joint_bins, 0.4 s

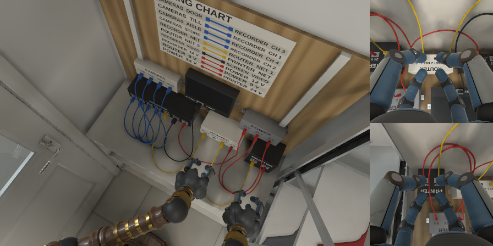R joints -21 -12 30 124 11 -70 -51, 626 -328 141, 70 0 -72, 50 71 49, 34, tips 0 -27 179, 26 0 179, -1 27 179, -27 1 180. L joints -55 10 14 104 -30 -78 -7, 651 -113 147, 70 0 -72, -50 71 -49, 33, tips 0 27 179, 27 0 179, 0 -26 179, -26 0 179. Torso joints 530. Base. Camera 409 -166 1264, 33 17 -93, 48 -88 0

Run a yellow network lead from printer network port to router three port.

128 128 128 128 128 128 128 45 128 128 128 128 128 128 128 128 128 128 128 128 127 125 127 133 127 125 130 44 128 128 128 128 128 128 128 128 128 128 128 128 128 128 128 128
